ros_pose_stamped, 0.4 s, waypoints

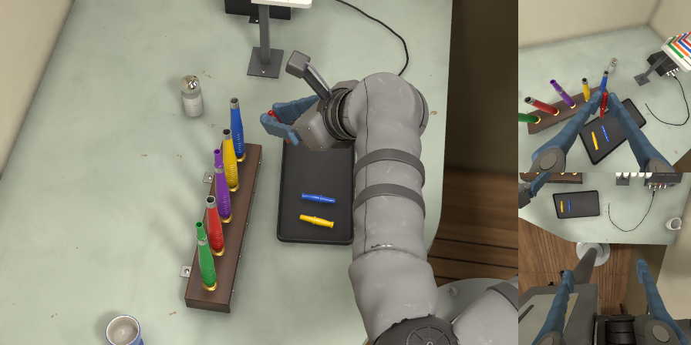R 255 -199 424, 0 0 -100, 10 -99 0, 124. L 529 -22 212, 57 -45 -69, -62 -79 0, 10. Camera 472 680 1139, 7 -55 -83, -100 -8 -3
right_pose: {position: {x: 0.2552, y: -0.1985, z: 0.4240}, orientation: {x: -0.999, y: -0.052, z: 0.000, w: 0.001}}
right_gripper: {position: 0.1240}
left_pose: {position: {x: 0.5287, y: -0.0222, z: 0.2121}, orientation: {x: 0.869, y: -0.299, z: 0.372, w: 0.130}}
left_gripper: {position: 0.0097}

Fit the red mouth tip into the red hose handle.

right_pose: {position: {x: 0.2552, y: -0.1984, z: 0.4241}, orientation: {x: -0.999, y: -0.052, z: 0.000, w: 0.000}}
left_pose: {position: {x: 0.5680, y: 0.0388, z: 0.2447}, orientation: {x: 0.711, y: -0.424, z: 0.481, w: 0.288}}
left_gripper: {position: 0.0050}
